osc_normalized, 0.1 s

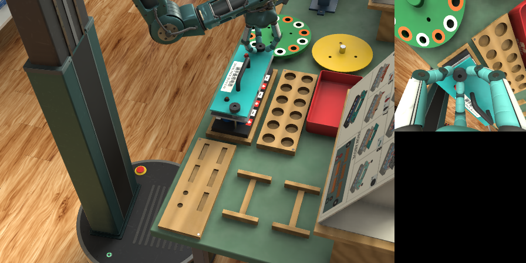R 395 212 122, 1 -1 -100, 30 -95 1, 31, tips 0 -24 151, 20 11 151, -21 12 152. Base. Camera 563 -1014 1114, -21 64 -74, 97 22 -8

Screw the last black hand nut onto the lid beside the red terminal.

[0.000, 0.000, 0.000, 0.004, -0.005, 0.182, 0.65, 0.000, 0.000, 0.000, 0.000, 0.000, 0.000, 0.000, 0.000, 0.000, 0.000, 0.000, 0.000]
